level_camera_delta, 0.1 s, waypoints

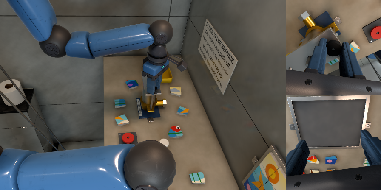R 29 524 164, 0 100 0, -29 0 96, 94. L 74 553 619, 0 100 0, -58 0 -81, 27. Base. Camera 722, 4 69 72, 100 -6 0

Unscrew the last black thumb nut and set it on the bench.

R501500500 L500500500500463500489 B500500500
